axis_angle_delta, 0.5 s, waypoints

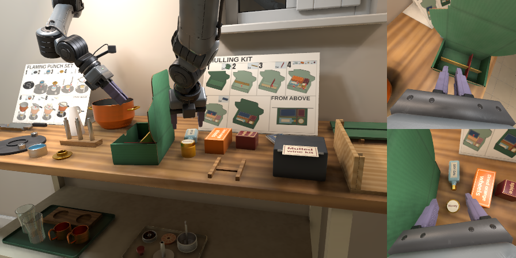R 357 38 105, 13 60 -79, 98 -20 0, 65. L 189 199 166, 59 -17 -79, -28 -96 0, 18. Base. Camera 137 -738 336, 28 91 -30, 95 -31 -6

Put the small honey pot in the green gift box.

right position: -0.3 -0.1 -2.8; rotation: 0.50 0.12 -0.86 0.1; gripper: 6.0
left position: 0.0 0.0 0.0
base: 0.0 0.0 0.0
